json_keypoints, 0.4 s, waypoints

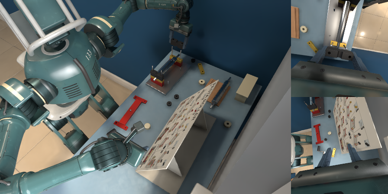R 458 -90 278, -7 57 -82, 100 5 -5, 50. L 240 534 162, -3 -19 -98, -100 4 2, 75. Base. Camera 698 -301 950, -40 45 -80, 81 59 -7
{"right": {"points": [465.8, -158.1, 376.9, 422.4, -91.9, 280.0, 492.6, -88.7, 276.4]}, "left": {"points": [243.1, 557.0, 279.5, 192.3, 535.9, 162.7, 287.3, 531.7, 160.9]}, "base": [0.0, 0.0, 0.000]}

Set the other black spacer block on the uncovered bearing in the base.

{"right": {"points": [465.8, -158.3, 376.8, 422.5, -92.1, 279.9, 492.7, -88.8, 276.3]}, "left": {"points": [245.3, 545.4, 269.9, 198.3, 525.6, 153.3, 283.0, 521.9, 150.7]}, "base": [-0.1, 0.1, 0.000]}
